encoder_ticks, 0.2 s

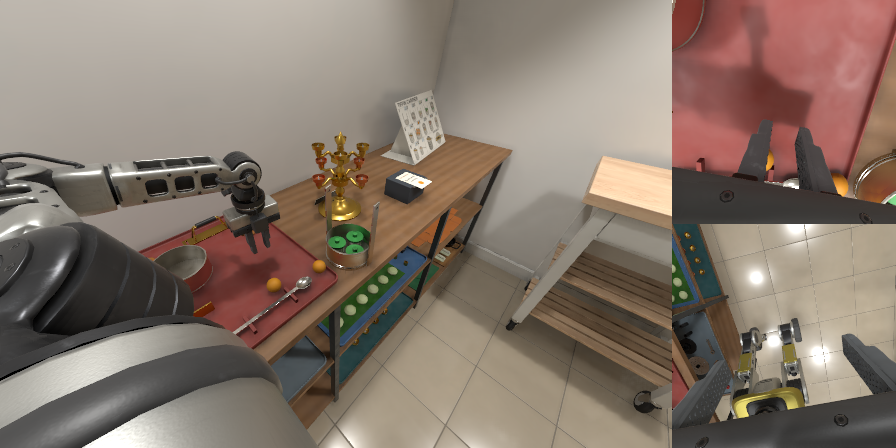R joints 152 34 -119 94 -41 99 -129, 370 -163 1254, 0 0 -100, 0 -100 0, 110. L joints 109 104 -121 108 -100 80 90, 286 516 892, 1 4 -100, 99 -10 0, 24. Torso joints 427. Base. Head 45 38. Camera 101 61 1313, 56 56 -62, 71 -71 0
3775,2432,697,3114,1581,3172,575,110,3290,3232,675,3272,905,2956,3072,24,427,0,0,2048,2559,2480

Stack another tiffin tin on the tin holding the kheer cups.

3775,2431,697,3112,1581,3173,575,110,3267,3326,725,3239,908,2973,2875,24,426,0,0,2048,2558,2480
